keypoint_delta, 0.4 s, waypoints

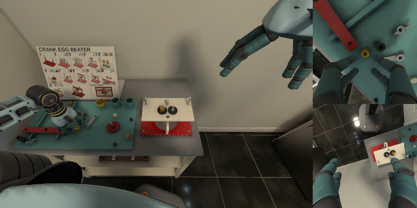R 220 165 223, 0 100 0, -95 0 30, 112, tips 19 -66 131, 19 66 131, -19 66 131, -19 -66 131. L -386 533 284, 0 100 0, 56 0 83, 29, tips 18 23 131, 19 -23 131, -19 -23 131, -19 23 131. Base. Camera 585, 0 78 63, 100 0 0

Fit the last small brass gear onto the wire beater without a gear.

R500500500i500500500m500500500 L501524500497501496503500504t500497500i500506499m500504499r500495499 B500500500
